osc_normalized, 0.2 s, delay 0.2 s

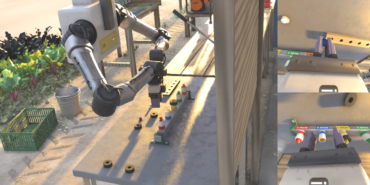R 370 -154 133, 0 0 -100, -13 99 0, 52. L 282 171 85, -1 0 -100, 5 100 0, 12. Camera 855 -1532 837, -35 85 -40, 94 33 -12

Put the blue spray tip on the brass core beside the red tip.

[-0.098, -0.283, -0.061, 0.001, -0.005, 0.067, -0.11, 0.114, -0.271, 0.051, 0.003, 0.003, 0.002, 0.80]
